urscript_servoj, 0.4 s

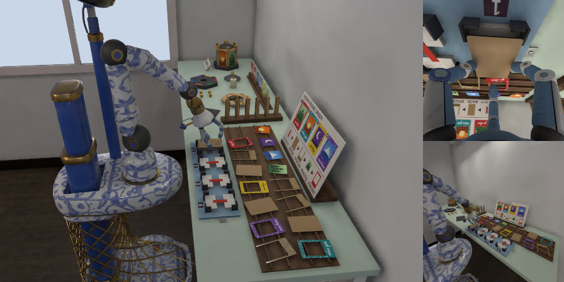R joints 11 -13 32 143 0 27 -41, 363 117 58, 39 0 -92, 41 89 18, 61, tips 0 -41 147, 34 24 147, -28 16 145. Torso joints 439. Base. Camera 208 -1267 895, 9 85 -52, 99 -11 0
servoj([0.1985, -0.2271, 0.5627, 2.4911, -0.0064, 0.4730, -0.7205])
rq_move(146)
set_thumb([0.000, -0.041, 0.147])
set_index([0.034, 0.024, 0.147])
set_middle([-0.028, 0.016, 0.145])
set_torso([0.439])
set_base([0.000, 0.000, 0.0000])

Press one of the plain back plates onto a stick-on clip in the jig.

servoj([0.1955, -0.2251, 0.5590, 2.5053, -0.0043, 0.4545, -0.7256])
rq_move(172)
set_thumb([0.000, -0.035, 0.146])
set_index([0.028, 0.016, 0.145])
set_base([0.000, 0.000, -0.0001])
